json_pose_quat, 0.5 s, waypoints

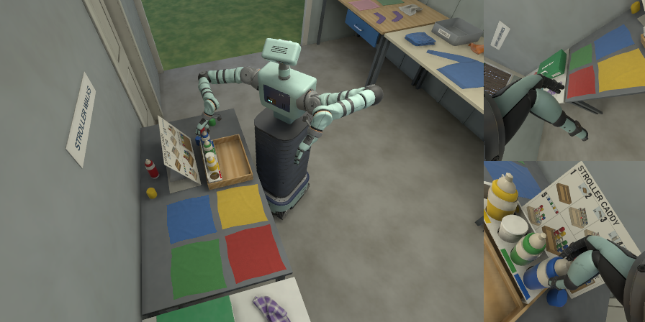R 456 -284 170, -2 0 -100, 96 -26 -2, 37, tips 12 10 104, 18 60 106, 3 59 105. L 415 379 397, 0 0 -100, -100 0 0, 81, tips 13 10 103, 18 -89 104, 3 -90 105. Base. Camera 1166 745 1356, -45 -46 -77, -65 76 -7
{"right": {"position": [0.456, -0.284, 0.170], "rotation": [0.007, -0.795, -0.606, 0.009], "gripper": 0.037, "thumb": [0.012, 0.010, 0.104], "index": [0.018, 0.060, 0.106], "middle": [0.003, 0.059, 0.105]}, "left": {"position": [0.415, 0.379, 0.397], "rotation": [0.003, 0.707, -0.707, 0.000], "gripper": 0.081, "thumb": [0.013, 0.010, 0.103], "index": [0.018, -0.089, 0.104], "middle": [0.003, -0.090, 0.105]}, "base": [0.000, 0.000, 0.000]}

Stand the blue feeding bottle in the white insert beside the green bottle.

{"right": {"position": [0.456, -0.284, 0.158], "gripper": 0.022, "thumb": [0.013, 0.039, 0.097], "index": [0.017, 0.041, 0.100], "middle": [0.004, 0.049, 0.101]}, "left": {"rotation": [0.003, 0.707, -0.707, -0.001]}}
